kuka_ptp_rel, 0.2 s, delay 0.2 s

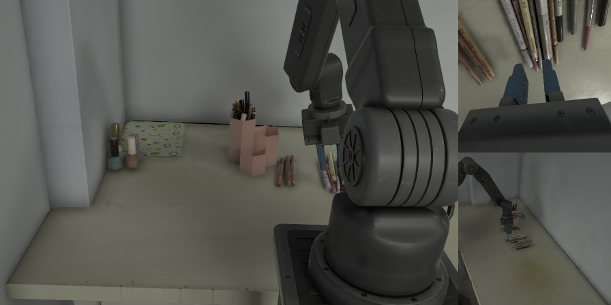R joints -3 48 102 -24 32 30, 459 -60 59, 0 -21 -98, -12 -97 21, 24. Camera -385 164 492, 89 -2 -45, 0 -100 4

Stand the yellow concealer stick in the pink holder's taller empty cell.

PTP_REL {A1 0.01, A2 0.38, A3 -0.07, A4 -0.64, A5 0.13, A6 0.53}
GRIP(11.1)
